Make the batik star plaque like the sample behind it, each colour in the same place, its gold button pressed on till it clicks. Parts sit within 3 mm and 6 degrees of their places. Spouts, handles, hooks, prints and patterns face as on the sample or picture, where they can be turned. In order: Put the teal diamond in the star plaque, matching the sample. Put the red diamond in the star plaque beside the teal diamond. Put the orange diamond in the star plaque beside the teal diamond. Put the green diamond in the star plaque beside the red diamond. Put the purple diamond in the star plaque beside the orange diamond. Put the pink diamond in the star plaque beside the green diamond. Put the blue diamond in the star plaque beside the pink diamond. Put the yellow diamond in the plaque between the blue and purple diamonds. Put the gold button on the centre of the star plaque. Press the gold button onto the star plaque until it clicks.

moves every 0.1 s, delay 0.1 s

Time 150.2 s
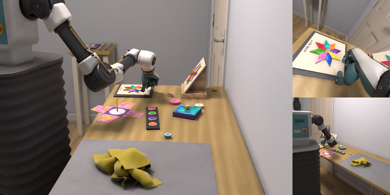C519 R499634663485599506534500594022t516521606i517573608m507543574r490540566l479539559e454590571

R492483500496512491500
R491490501495515490500
R492494501495515489500
R492497501494515490500
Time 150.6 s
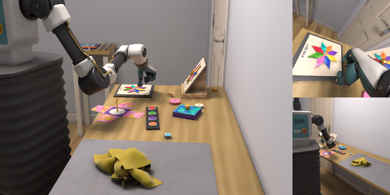C519 R497628663499600501551500586022t516521606i517573608m507543574r490540566l479539559e445595574

R492497501493515490500
R492497501492516490500
R493497501492516490500
R493498501491515491500
